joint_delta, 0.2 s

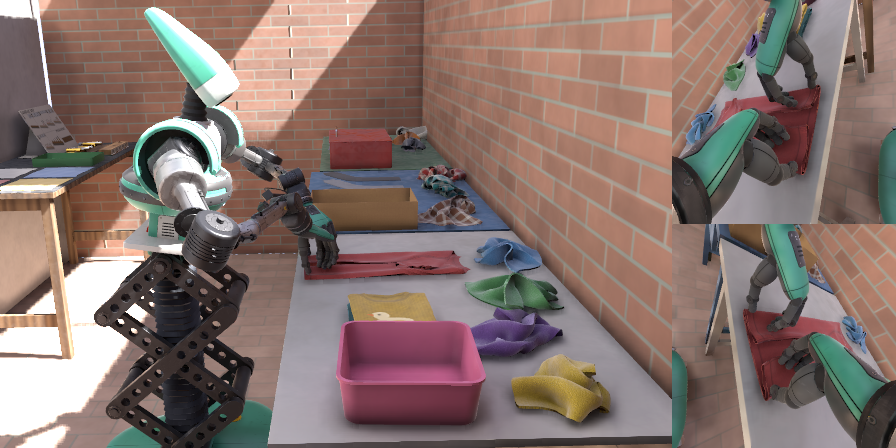R joints 51 62 -68 138 44 -56 27, 358 -66 30, 3 3 -100, 64 77 4, 35, tips 15 22 125, 21 72 125, 4 72 126, -13 73 121, -28 75 109. L joints 50 57 -68 139 40 -60 31, 353 49 30, 2 -2 -100, -67 75 -3, 35, tips 15 -22 124, 21 -72 126, 4 -72 125, -12 -73 122, -28 -75 109. Torso joints 222. Base. Camera 425 -1720 600, 0 96 -27, 100 0 -2

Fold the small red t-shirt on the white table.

R495499497499492503501501t500500500i500500501m500500500r500500500l500500500 L496500498497496503499500t500500500i500500500m500500500r500500500l500500500 B500500500
